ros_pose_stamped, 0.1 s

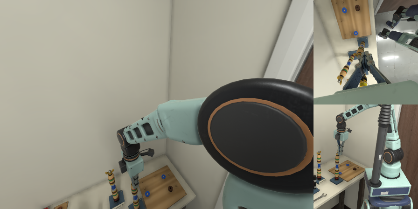R 294 324 274, 1 0 -100, -67 -74 -1, 0. Base. Camera 11 155 800, 90 21 -38, 22 -97 0
pose: {position: {x: 0.2941, y: 0.3239, z: 0.2740}, orientation: {x: -0.932, y: 0.362, z: -0.004, w: 0.002}}
gripper: {position: 0.0000}
base: {forward: 0.0000, left: 0.0000, turn_left: 0.000}

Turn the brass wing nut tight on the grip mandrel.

pose: {position: {x: 0.2860, y: 0.3456, z: 0.2740}, orientation: {x: -0.933, y: 0.361, z: -0.003, w: 0.001}}
gripper: {position: 0.0004}
base: {forward: -0.0002, left: -0.0001, turn_left: 0.000}
